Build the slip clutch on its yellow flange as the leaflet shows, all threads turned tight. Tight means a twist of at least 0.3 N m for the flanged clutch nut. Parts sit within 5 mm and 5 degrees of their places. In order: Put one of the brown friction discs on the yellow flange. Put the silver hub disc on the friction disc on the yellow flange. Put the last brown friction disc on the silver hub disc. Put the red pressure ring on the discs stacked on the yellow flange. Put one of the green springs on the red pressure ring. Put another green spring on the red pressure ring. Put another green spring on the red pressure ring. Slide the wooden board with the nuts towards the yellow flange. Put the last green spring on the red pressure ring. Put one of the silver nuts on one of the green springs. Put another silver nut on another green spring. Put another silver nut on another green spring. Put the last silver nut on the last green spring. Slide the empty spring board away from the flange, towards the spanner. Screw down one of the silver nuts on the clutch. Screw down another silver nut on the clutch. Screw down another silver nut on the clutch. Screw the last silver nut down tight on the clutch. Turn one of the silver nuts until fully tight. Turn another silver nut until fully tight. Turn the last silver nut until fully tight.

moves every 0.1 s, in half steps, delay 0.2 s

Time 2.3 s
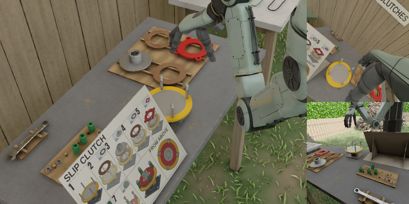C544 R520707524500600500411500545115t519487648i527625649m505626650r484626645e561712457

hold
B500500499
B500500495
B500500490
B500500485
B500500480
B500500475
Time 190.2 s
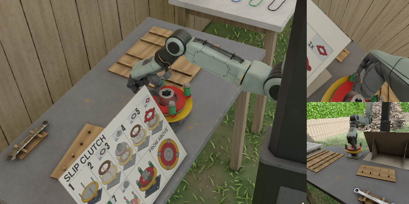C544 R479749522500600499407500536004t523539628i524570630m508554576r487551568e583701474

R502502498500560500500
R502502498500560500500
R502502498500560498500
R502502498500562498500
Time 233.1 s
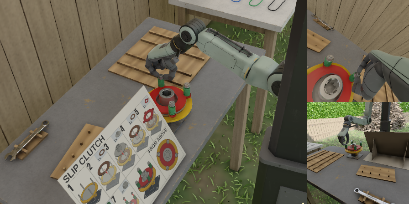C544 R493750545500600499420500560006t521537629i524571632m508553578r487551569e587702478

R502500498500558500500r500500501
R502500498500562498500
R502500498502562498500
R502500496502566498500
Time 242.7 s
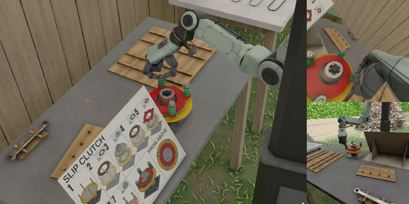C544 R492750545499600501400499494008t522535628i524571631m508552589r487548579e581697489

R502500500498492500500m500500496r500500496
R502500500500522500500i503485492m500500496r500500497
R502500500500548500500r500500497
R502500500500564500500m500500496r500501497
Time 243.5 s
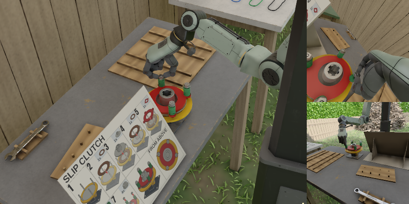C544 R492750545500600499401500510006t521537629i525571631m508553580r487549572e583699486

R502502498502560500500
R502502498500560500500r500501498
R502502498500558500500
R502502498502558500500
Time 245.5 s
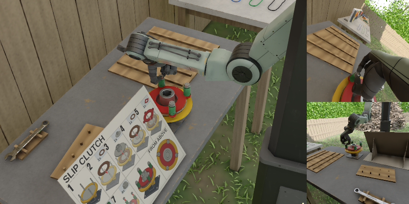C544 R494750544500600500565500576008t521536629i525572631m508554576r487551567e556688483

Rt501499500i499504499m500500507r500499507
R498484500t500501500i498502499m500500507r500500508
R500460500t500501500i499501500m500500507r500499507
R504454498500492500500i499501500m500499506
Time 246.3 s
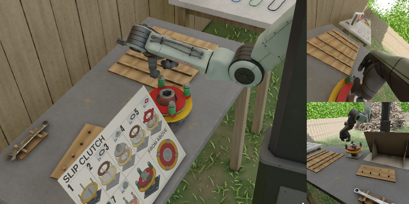C544 R494741544500600500559500581013t522534629i523579631m508552588r487549579e558690482

R517504488500436500500
R519504488500432500500
R519504490500432502500
R519504490500432502500
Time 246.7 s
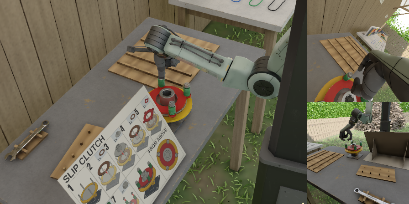C544 R497741541500600500520500598013t522534629i523579631m508553589r487549580e573698476

R519504488500432502500
R517504488500434502500
R517504490500436500500
R515504491500440500500
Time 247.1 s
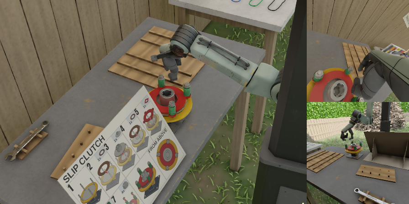C544 R501742539500600500468500595013t522534629i523579631m508553589r487549580e589703471

R515504493500442502500
R515504493500442502500
R515502491500440500500
R515502491500440500500
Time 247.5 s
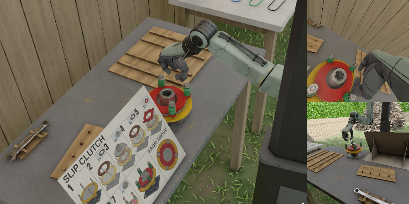C544 R505742537500600500428500570013t522534629i523579631m508553589r487549580e597704469

R515504491498440500500
R517504490498438498500
R517504490500436498500
R517504490500432500500
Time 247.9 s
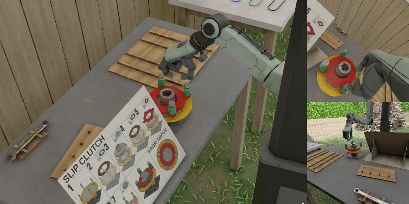C544 R508743535499600500405499530013t522534629i523579631m508553589r487549580e598704470

R517504490498434500500
R515502493498438498500
R513502493500446498500
R511502493500456498500
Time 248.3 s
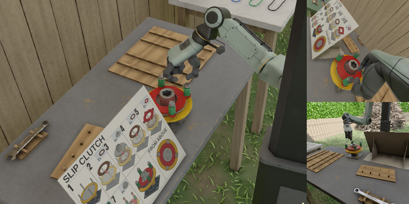C544 R512744532499600500402499480013t522534629i523579631m508553589r487549580e594703477

R509502493498466498500
R508500497498478498500
R504500498500488498500
R500500500500494498500
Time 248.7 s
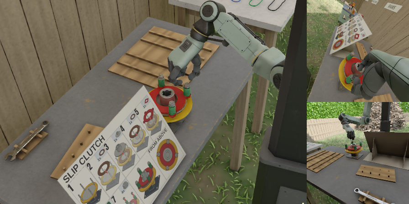C544 R514744531499600500415499448013t522534629i523579631m508553589r487549580e590701484

R500500500
hold
hold
hold
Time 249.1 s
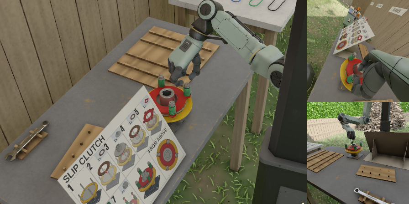C544 R515744531500600500418500443013t522534629i523579631m508553589r487549580e589700485

hold
R500500498
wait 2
R502500500
hold
R500500500500502500500
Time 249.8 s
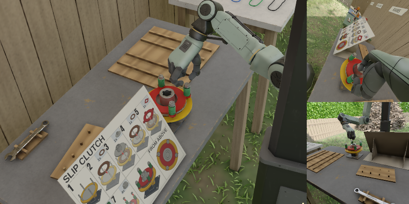C544 R515744530500600500418500443013t522534629i523579631m508553589r487549580e589700485

R500502500500508500500
R500502500500514500500
R502502500500522500500
R502504500500528500500
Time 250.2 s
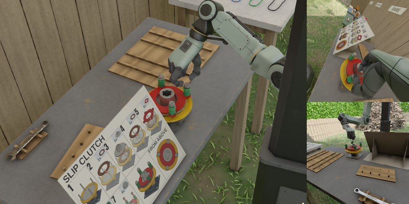C544 R515744530500600500416500445013t522534629i523579631m508553589r487549580e589701484

R502506500500532500500
R500504502500532502500
R500506500502524502500
R502508500502518500500
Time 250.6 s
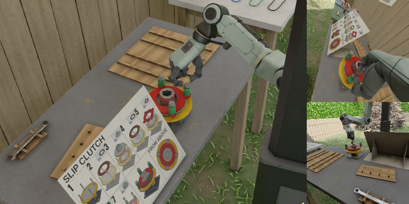C544 R515745530500600499407500464013t522534629i523579631m508553589r487549580e593702480

R500514500500510500500
R500520500t500502500i500498500
R500516500t500505500i500495500
hold
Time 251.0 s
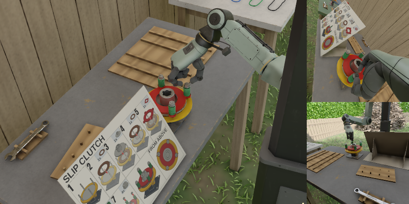C544 R515747531500600500403500477013t522534629i523579631m508553589r487549580e596703476

Ri501495500
Rt501497500i501495500
Ri501495500
Ri500498500
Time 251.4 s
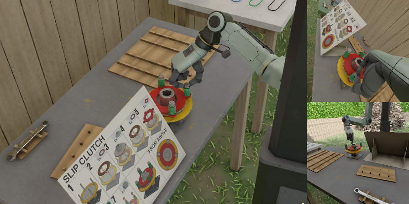C544 R515749531500600500403500477007t522537629i524574631m508553589r487549580e596703476

Rt500505498i501495497m500500499r500500499
R502500500t501512495i502491494m500500496r500500496
Rt501516493i503487492
Rt501514494m500500496r500500496
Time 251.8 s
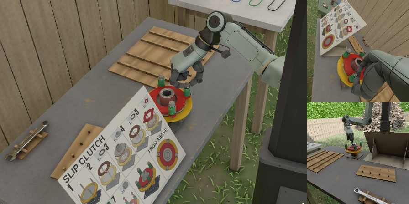C544 R515749531500600500403500477008t523535629i524571631m508553589r487549579e596703476

Rt501515494i502485492m500500496r500500497
Rm500500496r500500497
Rm500500496r500500497
Rm500500496r500501497
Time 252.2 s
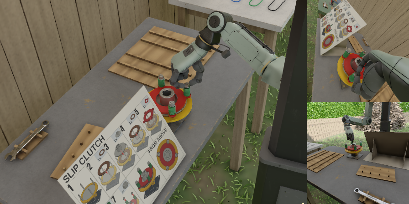C544 R515749531500600500403500477006t523537629i526572631m508553584r487549575e596703476

R500500500500502500500
R500502500500510500500m500500497r500501497
R500502500500522500500
R502502502500542500500m500501498r500501497
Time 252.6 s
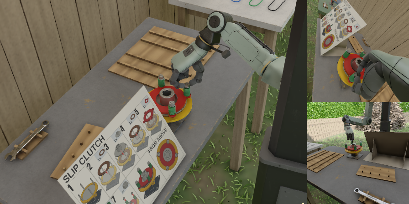C544 R515749530500600500403500478006t522537629i524572632m508553579r487550571e596703475

R502502502500558500500
R502502502500564500500
R502502500502564502500
R502502500502560502500
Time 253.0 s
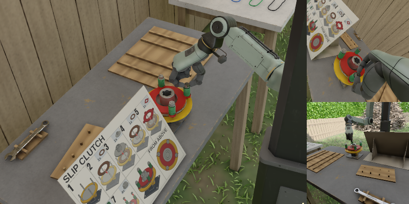C544 R515749531500600499400500507007t522537629i524572632m508554577r487551568e600705469

R502502500500556500500
R502502500500556500500
R502502500502556500500
R502502500502556500500
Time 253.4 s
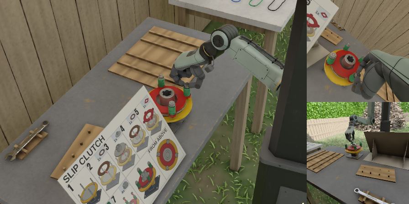C544 R516749531500600499414500551007t522537629i524572632m508554576r487551567e606705462

R504502500500554500500
R504502500500554500500
R502502500500558500500
R502502498500562500500
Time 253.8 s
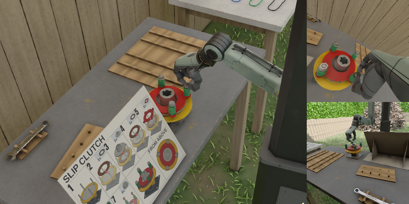C544 R516749531500600500443500582007t522537629i524572632m508554576r487551567e608705461

R502502498500562498500
R502502498500564498500
R502502498500570500500
R502502498500578500500
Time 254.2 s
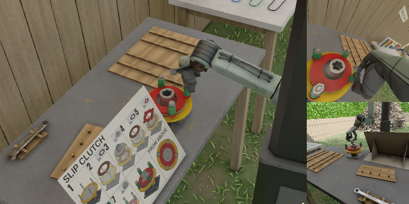C544 R517749530500600500485500599007t523537629i524572632m508554576r487551567e602705463

R502500498500576498500t501510495i502489494r500501500
R502500498500564498500t500503499i500497499r500501500
R502500498498544500500t500499500i500501500r500499500
R502500500498514500500r500499500
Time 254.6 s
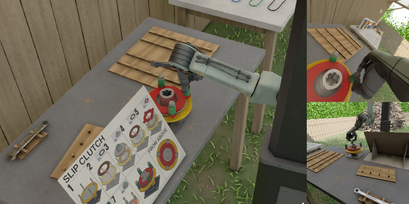C544 R517749530500600501541500591007t523537629i524572632m508554576r487551567e588703468

R502500500500482500500t500499500i500502500
R500500502500448500500t500498500
R500500502500424500500t500496500i500504500
R498500502500418500500i499505500m500500502r500500502
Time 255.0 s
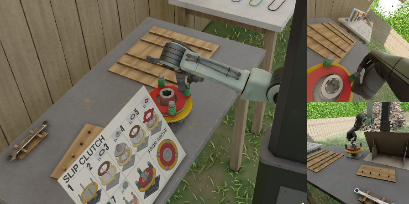C544 R517749530500600500552500585008t523536629i524573632m508554576r487550567e584702470

R498498502500424502500t500498500m500499505r500499505
R498498502500430502500t499501500i499502499m500500507r500499506
R498498502502432502500m500500507r500499507
R498498502500436504500m500500507r500499507
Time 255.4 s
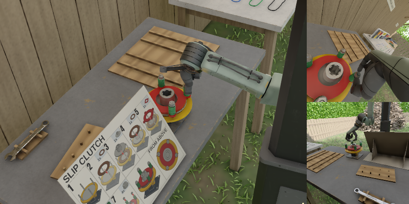C544 R517749530501600499497501600014t523532629i524578632m508553578r487550569e599705465

R498498502500442504500m500499506
R498500502500444502500t500501500r500500503
R498498502500444502500
R498500502500444502500r500500501
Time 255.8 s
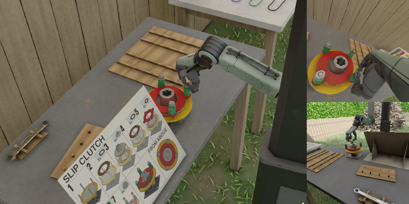C544 R517749530500600500451501587013t522534629i523578631m508553587r487548578e607705461

R498500500500446502500
R498500500500446500500
R498500502500446500500
R498498502500442500500
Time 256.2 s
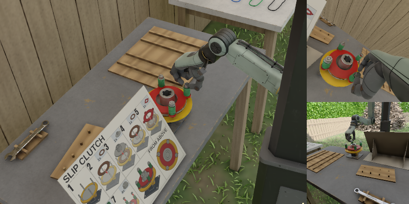C544 R516749531500600500419500559012t522534629i523578631m508552589r487549579e607705461

R498500500500438500500
R498500500500438500500
R498500500498434500500t500503500i500496500
R498500498498428500500t500504500i500495500
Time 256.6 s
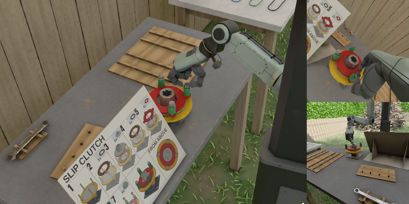C544 R515749531500600500402500518012t522534629i523578631m508552589r487549579e602705466

R498500498500422498500i501495500
R498500498500416498500t500498500i501495500
R498500498500410498500t500498499i501495500
R498500498498416498500i500495500
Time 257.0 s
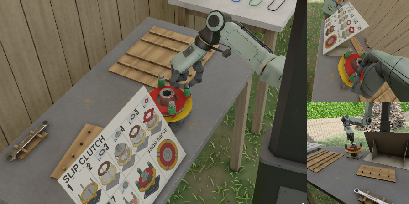C544 R515749530500600500407500464007t522537629i524574631m508552589r487549579e594703478

R500498498498434498500t500504498i500496498
R502500498500458498500m500500498r500500498
R504500500500490498500t501505499i501496497m500500497r500500497
R504500500500526498500i501495497m500500497r500500497
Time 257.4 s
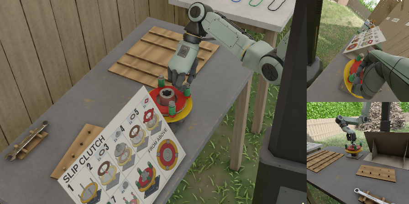C544 R514749530499600500444499417007t522536628i524571632m508552589r487549579e582697492

R504500502500562498500t501504499i501494497m500500497r500501497
R504502502500586500500m500500497r500501497
R504502502500590500500t501504499i502493496
R504500502500588500500t501505499i502492496m500500498r500500498
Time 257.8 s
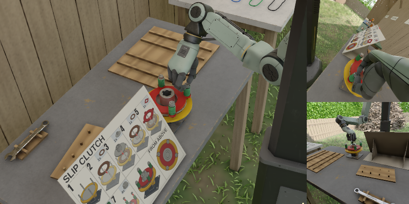C544 R515749530500600500432500427005t522538628i524572631m508552586r487549576e585698489

R504502502500584500500
R504502500502576500500t502506498i501491495m500500498r500500498
R504500500502570500500
R504500500500568502500
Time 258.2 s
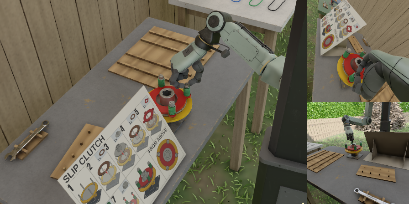C544 R515749531500600499401500485005t521538628i525571631m508552583r487549573e597704474

R504500500502564502500t502508497i502490494m500501498r500501499
R504500498502558500500t502509497i502488494
R504500498502556500500
R504500498500556500500t502510496i503487493m500500499r500500499
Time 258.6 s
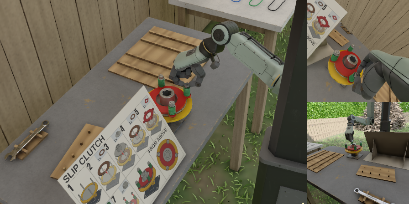C544 R516749531500600499406500535004t522538628i524571631m508553581r487550572e604705464

R504500498500556500500
R504502498502556500500t502511495i503486492m500500498r500500498
R502502496502556500500
R502502496500556500500t503512495i502485491m500500498r500501498
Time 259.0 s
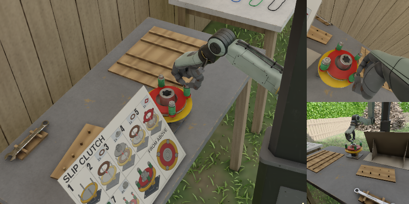C544 R516749531500600499429500570004t522539628i525571631m508553579r487550571e608705461

R502502496500558500500
R502502496500562498500t503513495i502484491m500501498
R500502496500564498500
R500502496500566500500
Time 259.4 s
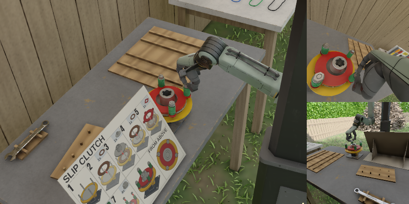C544 R517749531499600500464500593004t522539628i525571631m508553577r487551569e606705462

R500502496500574500500
R500502496500580498500
R500502496500576498500t502507497i502491495
R498502496500562498500t500501500i500499500
